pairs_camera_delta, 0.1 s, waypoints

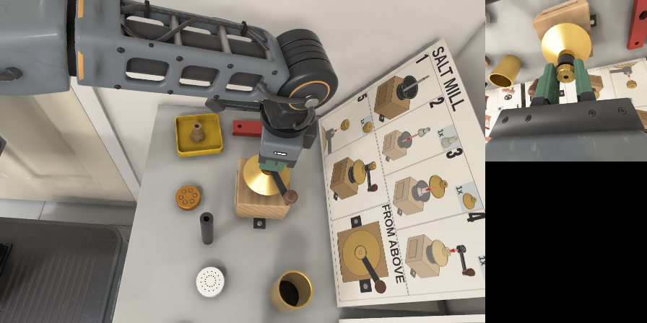R 50 -10 528, -8 49 87, 13 -86 50, 24. Camera 1380, 8 -49 -87

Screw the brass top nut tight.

position x=+0 y=+1 z=+2 rotation rx=-1.8 ry=+11.1 rz=+19.9 grip=-24
